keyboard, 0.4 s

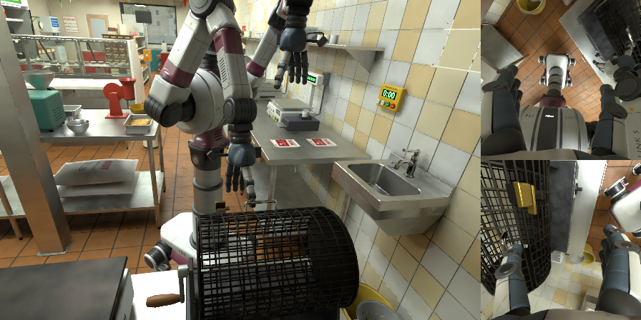R 28 408 628, 8 96 -26, -30 28 91, 126, tips 0 -75 145, 23 74 147, 0 74 147, -23 74 147. L 157 120 830, 0 100 0, -57 0 -82, 126, tips 0 76 145, 23 -74 147, 0 -74 147, -23 -74 147. Camera 1541, 2 43 90, 100 -5 0

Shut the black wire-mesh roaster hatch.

R> f12
